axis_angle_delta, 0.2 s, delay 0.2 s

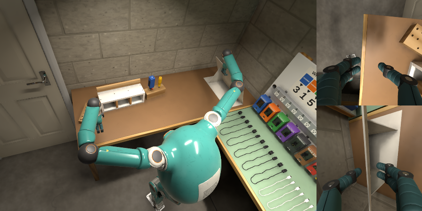R 365 -793 254, -14 -49 -86, 22 83 -51, 34, tips 0 -26 145, 12 25 147, -12 25 147. L 467 364 173, 0 0 -100, 97 -23 0, 40, tips 0 29 145, 12 -28 147, -12 -28 147. Base. Camera -217 540 1234, 46 -45 -77, -58 -81 12

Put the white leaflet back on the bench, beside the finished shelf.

right position: 0.0 0.0 0.0; rotation: -0.77 -0.02 0.63 0.1; gripper: 1.9; thumb: 0.0 0.8 0.0; index: 0.0 -0.9 0.0; middle: 0.0 -0.8 0.0
left position: 0.0 0.0 0.0; gripper: 4.0; thumb: 0.0 0.0 0.0; index: 0.0 0.0 0.0; middle: 0.0 0.0 0.0
base: 0.0 0.0 0.0
